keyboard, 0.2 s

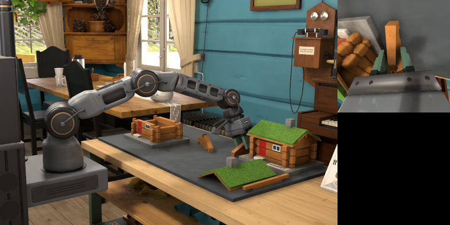R 293 441 1633, 34 92 -19, -54 36 77, 33. Base. Camera 487, 0 19 98, 100 0 0

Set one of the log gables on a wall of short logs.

> a3 f1 w6
